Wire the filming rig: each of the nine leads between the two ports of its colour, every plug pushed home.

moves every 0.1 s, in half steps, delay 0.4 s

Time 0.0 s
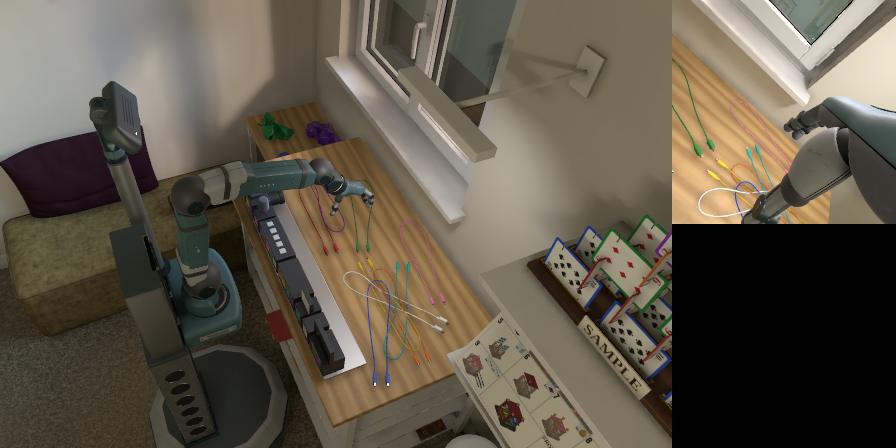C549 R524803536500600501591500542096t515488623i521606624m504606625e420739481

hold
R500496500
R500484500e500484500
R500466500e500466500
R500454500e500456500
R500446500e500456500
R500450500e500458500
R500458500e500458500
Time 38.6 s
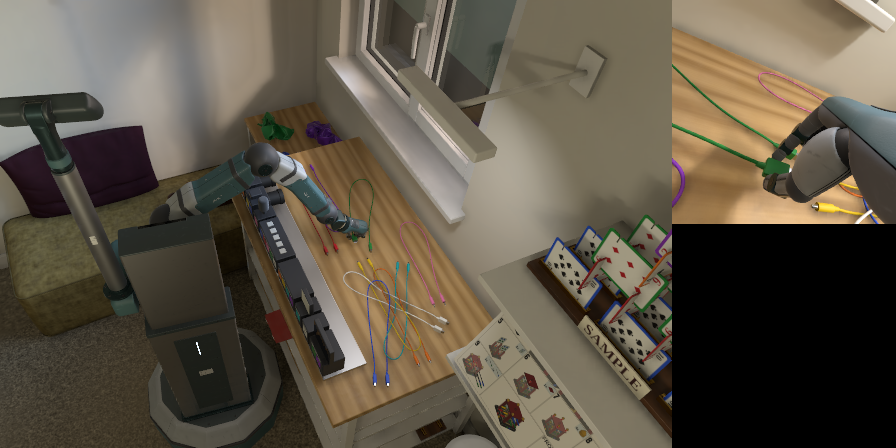C549 R534878572500598521600498509009t512526624i517556625m506544564e457756537

R504510541472456490500
R503524546479464492500
R504534544486472493500
R502542533492484497500
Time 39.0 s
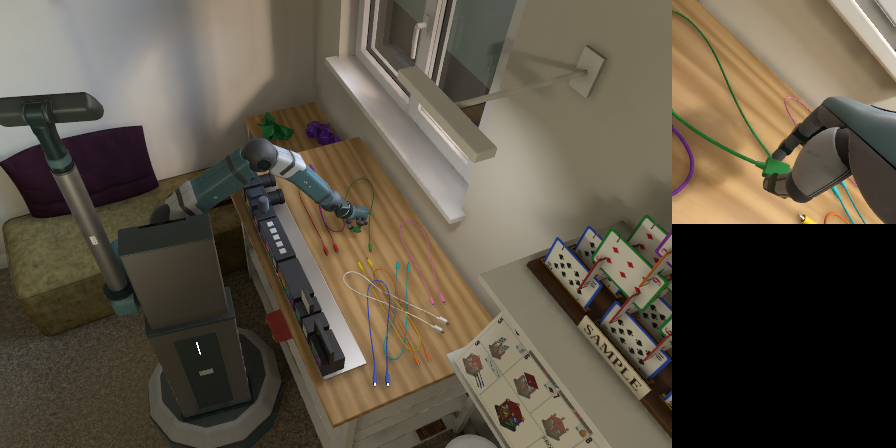C549 R535875579505600500591496542009t512526624i517556625m506544564e456756541

R502546517496492498500
R500542506
R498534504500498497500
R498526504498492494500
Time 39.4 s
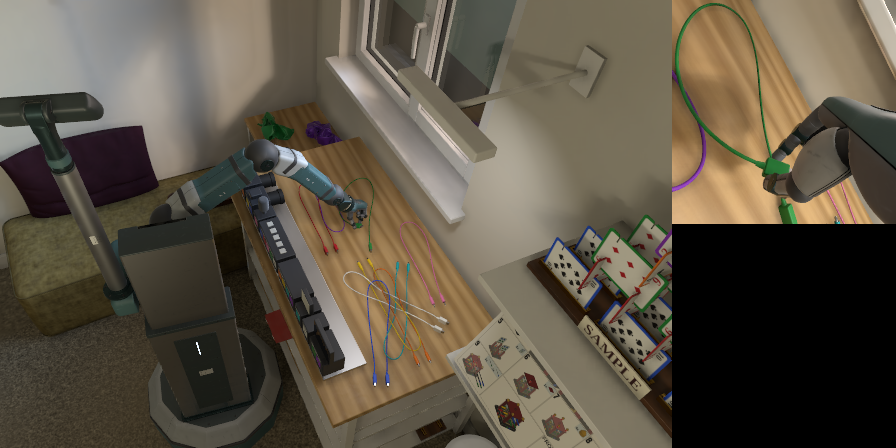C549 R537879588513598486575499566009t512526624i517556625m506544564e457762546

R497520503492484491500
R497512503487476485500
R495508504484470479500
R495510504483468475500
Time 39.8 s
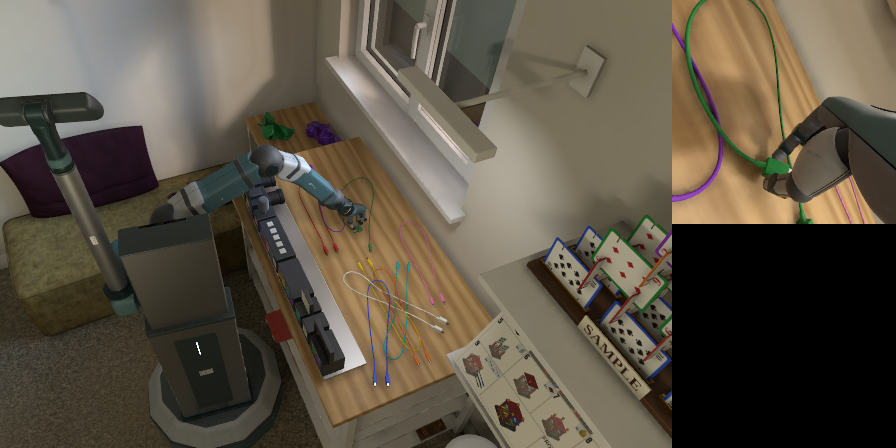C549 R537887590514598484573500569009t512526624i517556625m506544564e459770549

R494510502482468473500
R494510502483470472500
R494512502485472471500
R493512501485474468500
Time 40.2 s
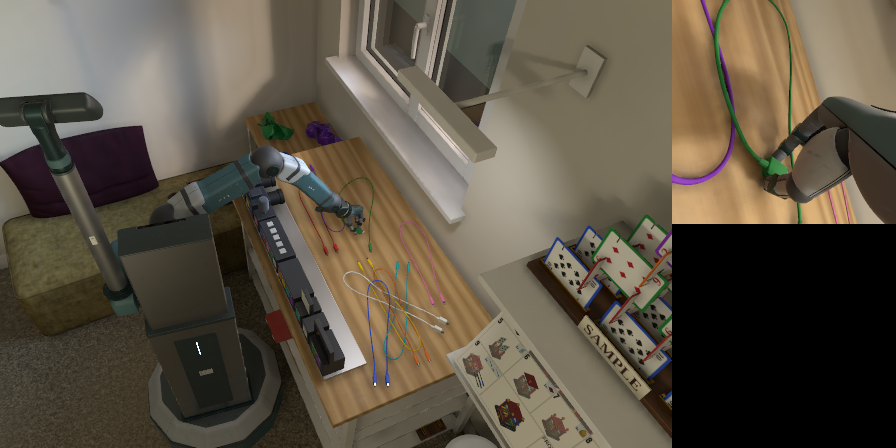C549 R537890590529594480560499580009t511525624i517555625m506544564e459771550

R493512501484474466500
R493512501487478467500
R496512501489482467500
R497510500492486475500
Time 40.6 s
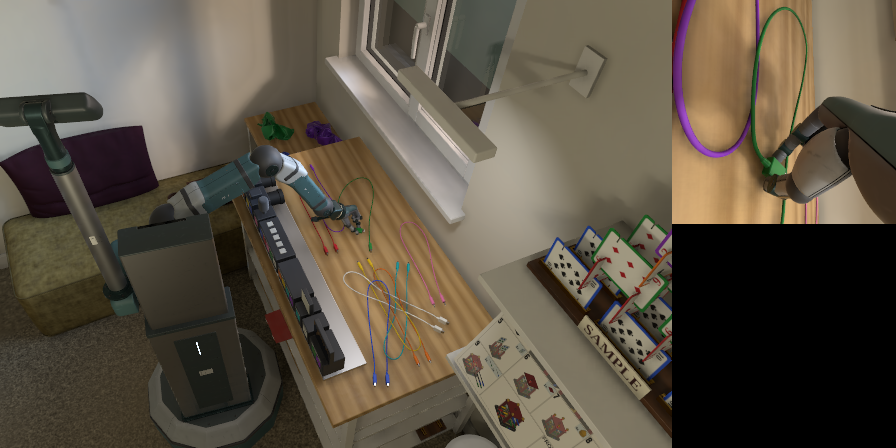C549 R537890591553582478541498591010t511525624i517554625m506544564e459772551

R497508500494492484500
R497508500498496491500
R499506498
hold
